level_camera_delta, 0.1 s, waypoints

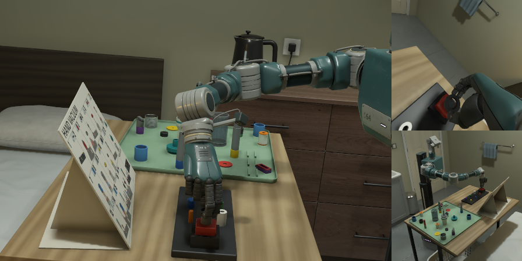R 62 513 1067, 1 100 5, 23 5 -97, 33, tips 14 21 125, 24 68 125, 7 69 125, -10 43 56, -22 42 51. Base. Camera 615, 2 31 95, 100 -7 0

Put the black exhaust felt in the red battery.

R498506499500500500484t501509499i499495499m500497499r500499500l500500500 B499500499
